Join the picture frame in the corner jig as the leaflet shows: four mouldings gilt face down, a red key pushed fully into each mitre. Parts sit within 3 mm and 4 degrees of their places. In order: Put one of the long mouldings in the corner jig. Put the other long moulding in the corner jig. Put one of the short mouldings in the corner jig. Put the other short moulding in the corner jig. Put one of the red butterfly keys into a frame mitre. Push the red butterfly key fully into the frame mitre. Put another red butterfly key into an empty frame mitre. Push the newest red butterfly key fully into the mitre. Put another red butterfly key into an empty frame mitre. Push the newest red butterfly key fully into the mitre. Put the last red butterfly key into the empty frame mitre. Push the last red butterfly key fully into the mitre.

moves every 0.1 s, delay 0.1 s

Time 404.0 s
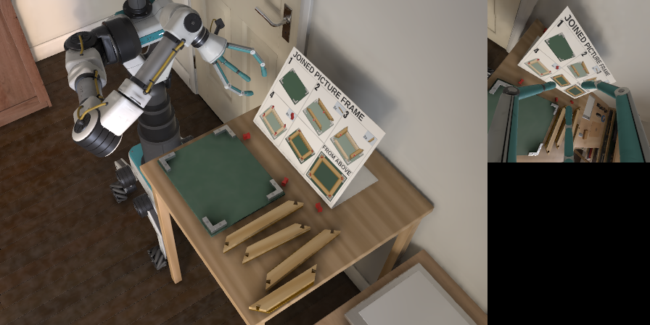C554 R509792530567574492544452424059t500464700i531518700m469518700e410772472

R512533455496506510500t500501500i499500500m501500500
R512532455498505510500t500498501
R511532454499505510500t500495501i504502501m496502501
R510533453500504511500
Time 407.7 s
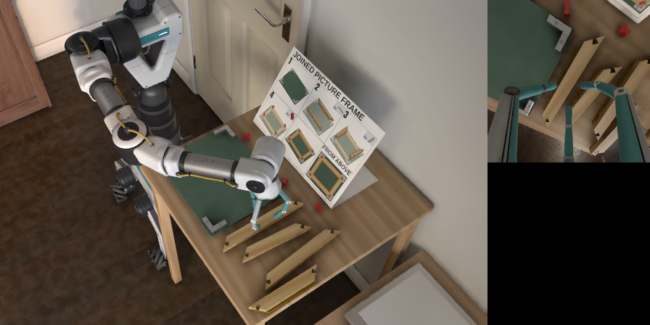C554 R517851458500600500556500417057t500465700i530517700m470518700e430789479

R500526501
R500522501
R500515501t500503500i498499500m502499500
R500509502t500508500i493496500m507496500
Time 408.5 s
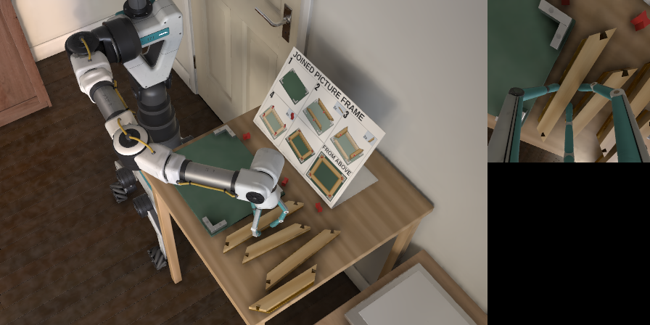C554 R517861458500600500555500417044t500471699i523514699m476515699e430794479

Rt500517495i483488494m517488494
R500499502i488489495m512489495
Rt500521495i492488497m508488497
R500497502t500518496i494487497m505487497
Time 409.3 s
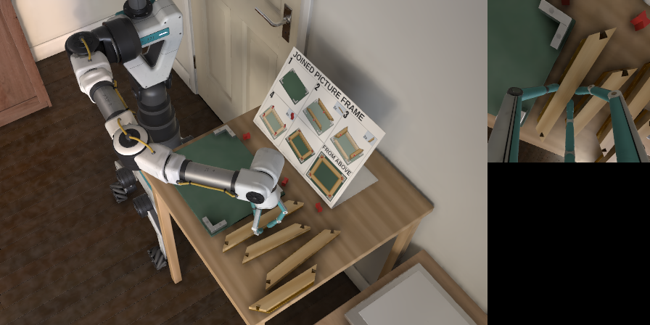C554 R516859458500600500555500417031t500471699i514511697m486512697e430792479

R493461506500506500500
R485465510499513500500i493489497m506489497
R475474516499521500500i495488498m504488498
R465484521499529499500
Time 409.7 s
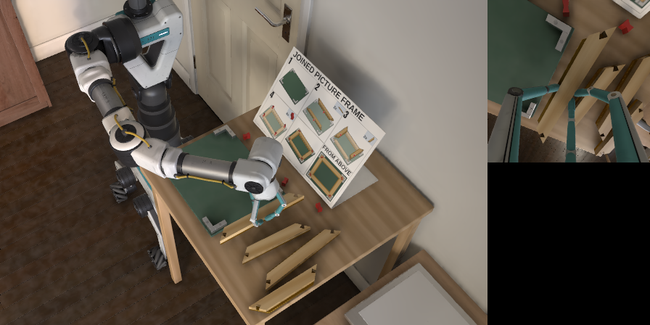C554 R515849459500600500550500414027t500472699i510513696m490513696e428788478

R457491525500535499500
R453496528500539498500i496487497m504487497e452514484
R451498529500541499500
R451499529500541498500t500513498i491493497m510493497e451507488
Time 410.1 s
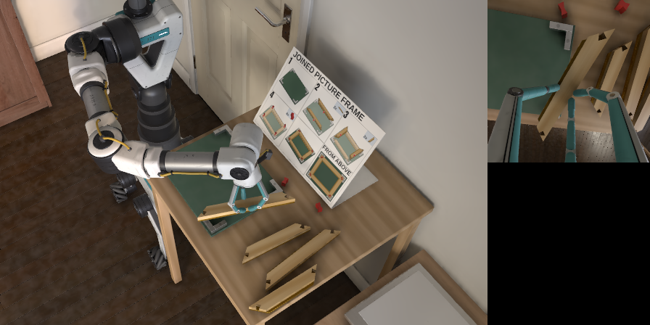C554 R500845467502600498511498401005t500487695i507502694m493502694e410790471

R451499529500541498500t500489505i513511506m487511506e450498490
R458499525501535499500i514511506m486511506e458496493
R473499517501523499500
R488499509
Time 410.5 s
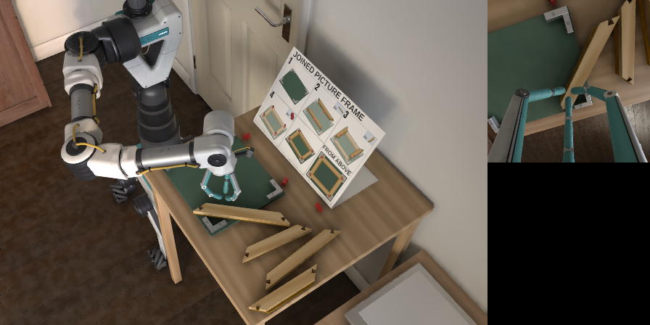C554 R485845475503600497469498405027t500479699i517510699m483510699e395790468

hold
hold
hold
R503499499500499500500t500499500
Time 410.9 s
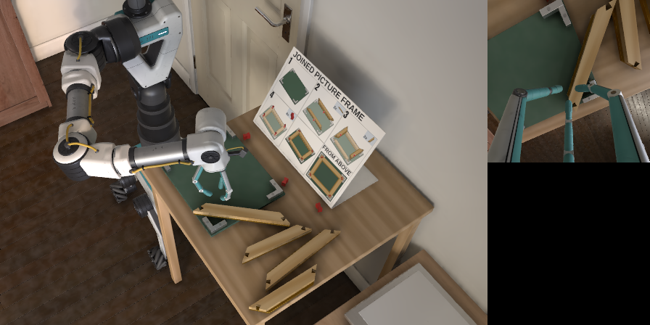C554 R483845476503600498463499407031t500478700i519511700m481511699e395790468

R508499496500497500500t500493500i505503500m495503500
R520499488500493501500t500488500i510506500m490506500
R531499481501488502500t500488500i511506500m490506500
R540499475501485503500t500493500i507504500
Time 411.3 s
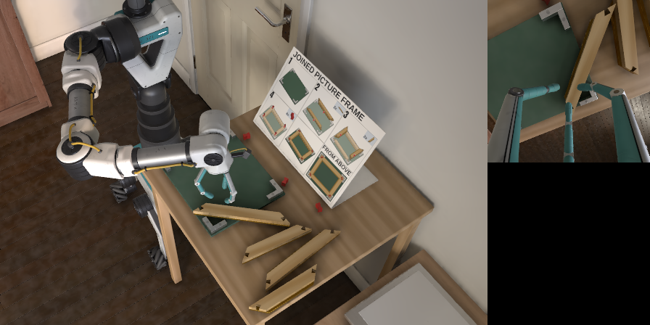C554 R488845473502600498469499405052t500467700i528516700m472516700e400789468

R542501473501484503500
R534507478501487502500
R523513486
R511514493500496500500
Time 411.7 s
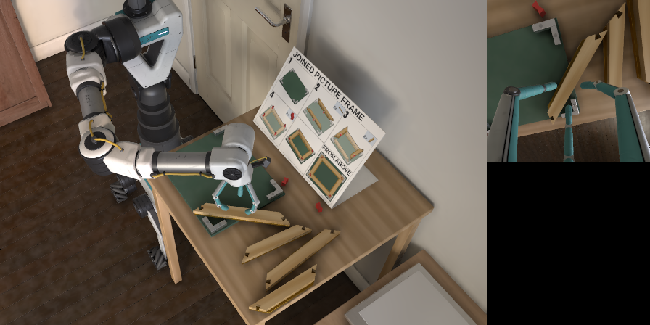C554 R500847465499600501484501401057t500465700i530517700m470517700e412788471

R504512498499498499500
R501507500
hold
hold
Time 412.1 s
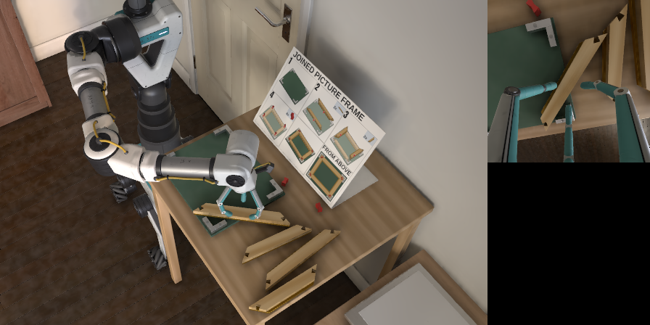C554 R501851464500600500486500401057t500465700i530517700m470517700e413790472

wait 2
R500501502
R500505502
R500513502
R500518502
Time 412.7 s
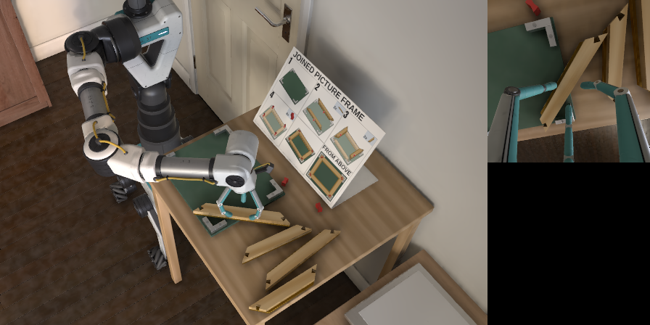C554 R501852464500600500486500401057t500465700i530517700m470517700e412791471

R500518501
R500514501t500503500i497498500m503499500
R500509501t500509500i492496500m507496500
Rt500512500i489494500m511494500
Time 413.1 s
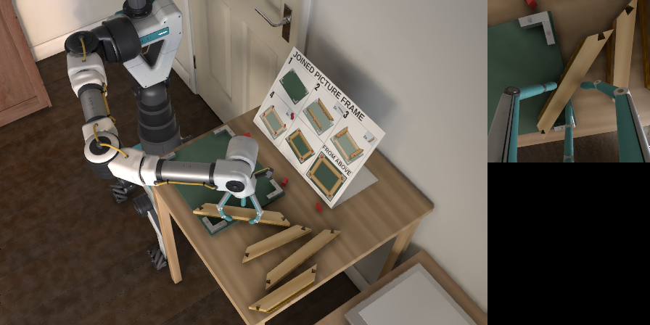C554 R501858464500600500486500401054t500466700i529517700m471517700e412794471

R501502502t500504499i495497499m505497499
Rt500507497i492494497m508494497
Rt500514495i486490494m514490494
Rt500516495i484488494m516488494
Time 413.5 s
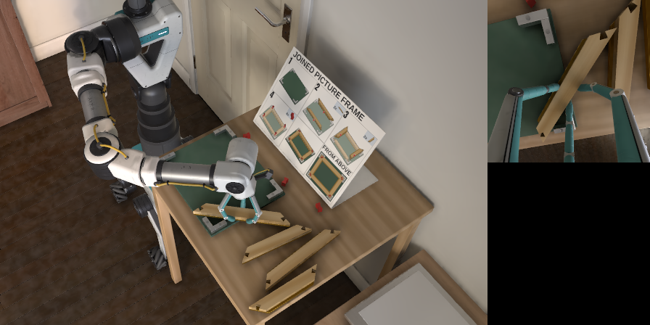C554 R501859464500600500486500401039t500472699i521514699m479514698e412794472

Rt500519495i487487495m513487495
Ri493487497m507487497
R500497501t500517496i495486497m505486497
R500495501i495485497m504485497
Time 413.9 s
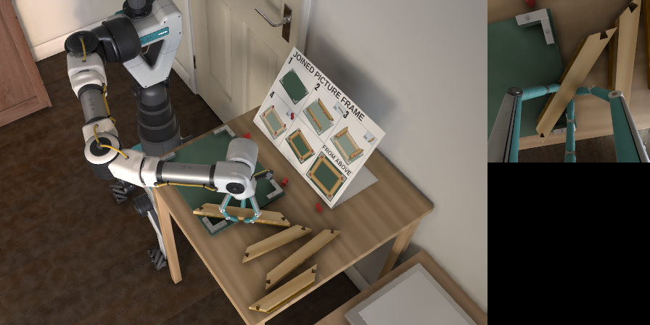C554 R501859464500600500486500401031t500472698i514513697m486513697e412794472

R500487501
R499477502500501500500i489490496m511490496
R495469505500504500500
R487466510499508500500
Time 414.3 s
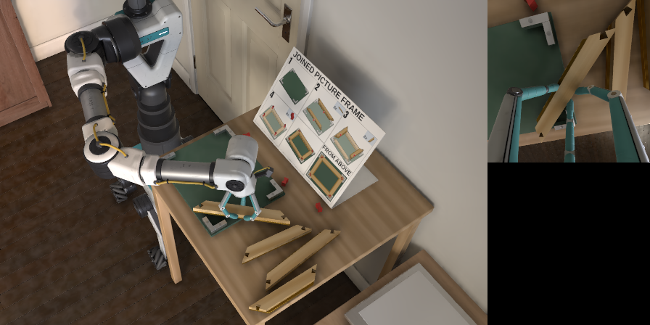C554 R500853465500600500485500401028t500472699i511512697m489512697e412791471

R475470517499515499500i493489496m507489496
R462478524499523499500
R452488531499530498500i495488497m505488497
R446494535499534498500
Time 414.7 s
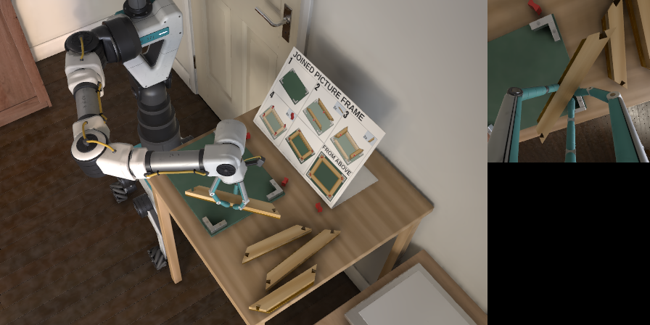C554 R492846469501600499468499405027t500471699i510512696m490512696e406789470

R443498537500536498500m504488497
R442498537500536498500i496487497m504487497
R447500535500534498500
R455503530500529498500i493490496m507490496
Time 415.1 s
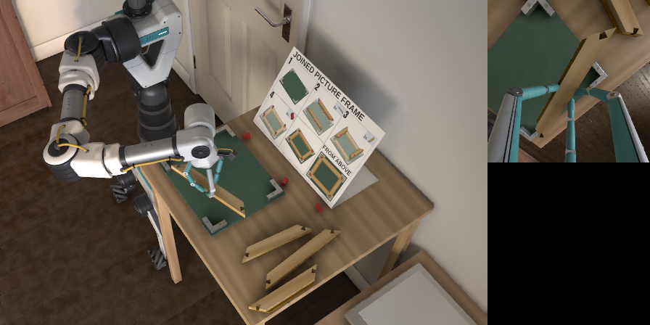C554 R472845482504600496430500428027t500471699i510511697m490512696e384791467

R467509523501521499500
R479514515501513499500
R489515508501507500500
R496513504
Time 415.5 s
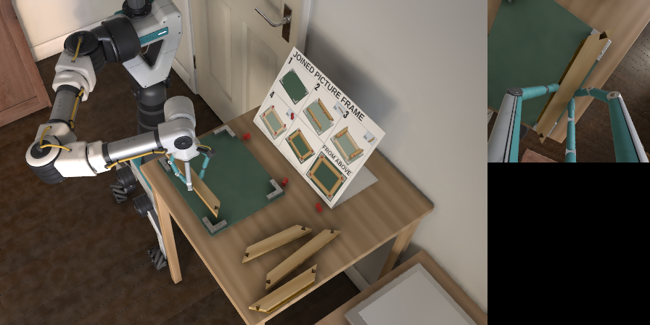C554 R463849487505600496418502443027t500471699i510512696m491512696e376794468

R499508502
hold
hold
hold
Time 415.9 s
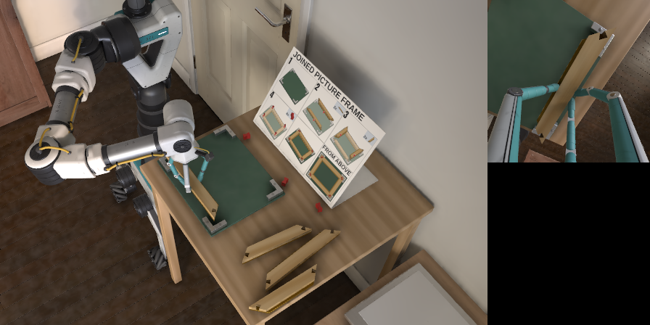C554 R462852487504600496417502444027t500471699i509512696m491512696e375795468

R500501501
R500504501500500499500
R499508501500500498500
R498510502
R498509502
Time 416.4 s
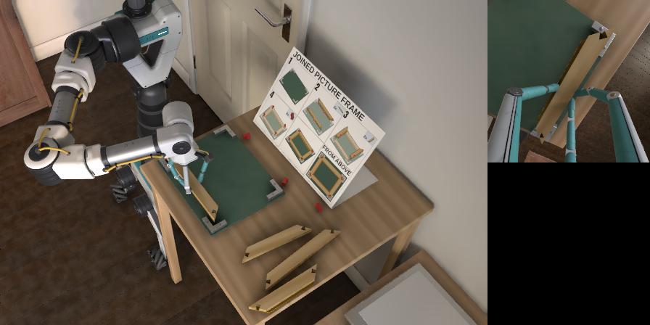C554 R462854487506600496417503444026t500471699i509512696m491512696e374796468

R499506503
hold
R499501504
R499502503501500501500
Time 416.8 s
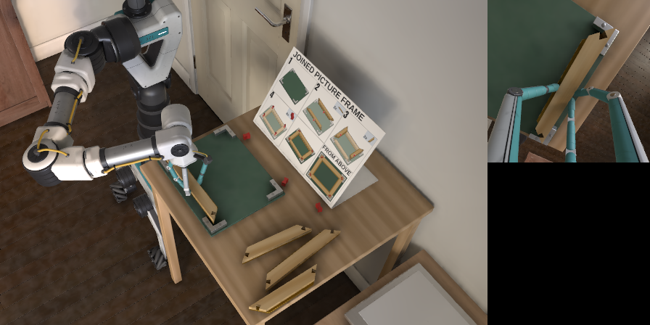C554 R462856488506600496417503444026t500471699i509512696m491512696e373797468

R500504502502500502500
R500506500504500502500
R500506499504500502500
R499505498503500502500
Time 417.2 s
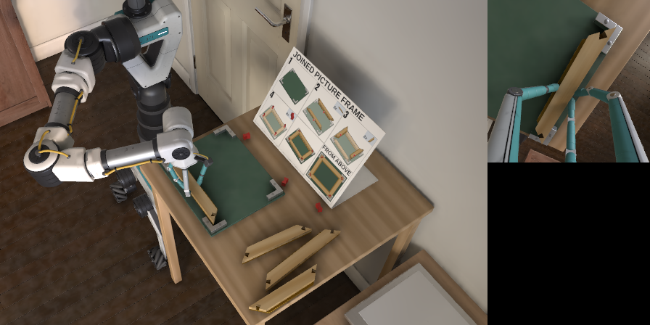C554 R461858488504600500417503444026t500471699i509512696m491512696e373798468

hold
R499501500
R500500500
hold
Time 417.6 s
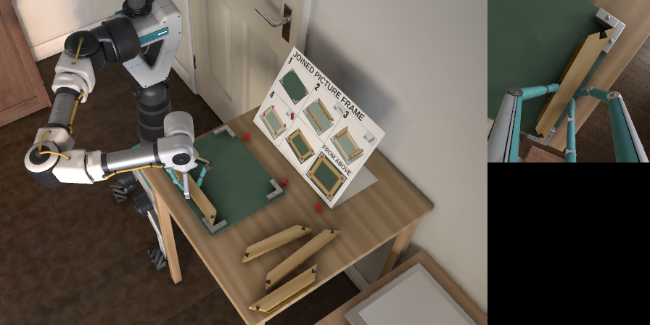C554 R461859487503600501417503444026t500471699i509512696m491512696e373799468

R500500500
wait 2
Rt500509498i497495498m503495498
R500498501t500501500i500500501m500500501
Rt500499500i501500500m499500500
Rt500499500i502501500m498501500
Rt500499500i502501500m498501500
Rt500498500i503501500m497501500
R500499502t500492500i514505502m486505502
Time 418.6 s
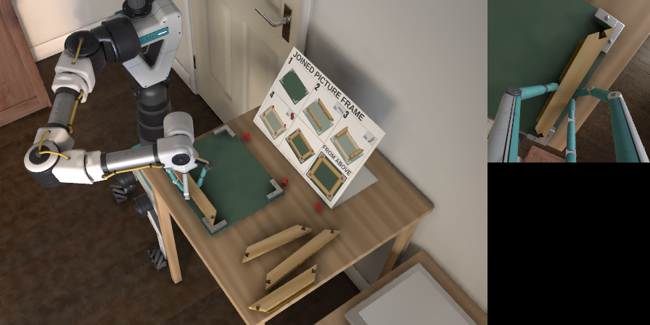C554 R461859487503600501417503444031t500468699i511513696m489513696e373799468

Rt500492500i516505502m484505502
Rt500495500i514504502m486503502
Rt500501500i508501501m492501501
R500496501t500503500i504500501m496500501
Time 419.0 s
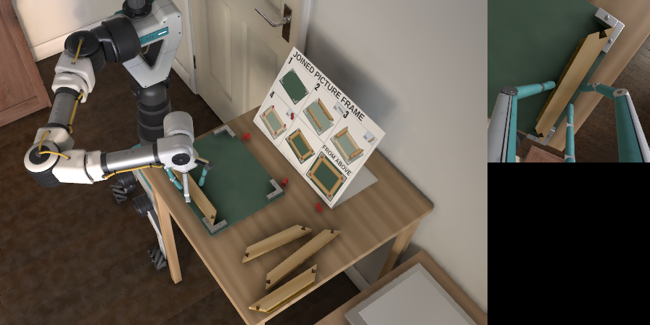C554 R461859487503600501417503444057t500461699i527518699m473518698e373799468

R500493501t500504500
R501483501499501499500
R501472500498501498500
R502465495496506495500
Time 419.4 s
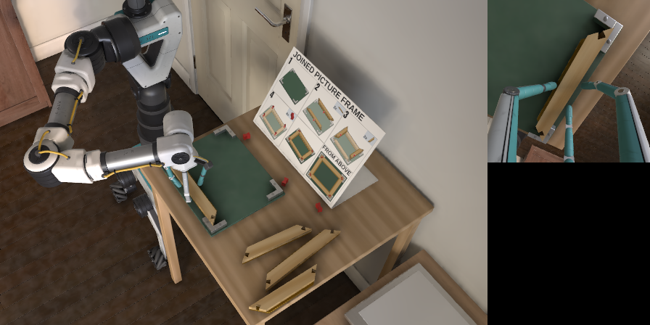C554 R461856487503600501417503445057t500465699i530518699m470518699e373797468

R503465489493513492500
R506473479490523488500
R509484469489531485500
R512492461489538482500e478497504
